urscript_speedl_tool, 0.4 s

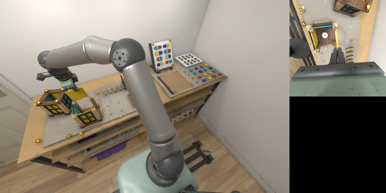R -408 457 446, -10 97 22, -41 -24 88, 2. Base. Camera 727, 0 76 65, 100 0 0

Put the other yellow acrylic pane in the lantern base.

speedl(in_tool([0.000, -0.008, 0.034, 0.00, 0.00, 0.00]), a=5)
rq_move(255)
set_base([0.000, 0.000, 0.000])
